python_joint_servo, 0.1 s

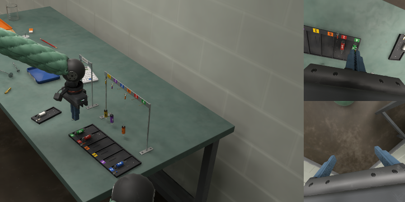R joints 110 28 -86 108 -69 97 -98, 641 24 213, 0 0 -100, 0 100 0, 110. L joints 29 134 -46 119 121 -65 39, 388 730 102, 0 0 -100, -69 72 0, 3. Torso joints 478. Camera 644 -521 998, 3 84 -54, 100 1 7
right.servo_j([1.923, 0.491, -1.498, 1.893, -1.202, 1.691, -1.705])
right.gripper.move(0.110)
left.servo_j([0.498, 2.337, -0.809, 2.083, 2.104, -1.139, 0.676])
left.gripper.move(0.003)
torso.move(0.478)

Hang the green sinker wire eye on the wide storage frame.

left.servo_j([0.525, 2.360, -0.784, 2.061, 2.139, -1.200, 0.614])
left.gripper.move(0.005)
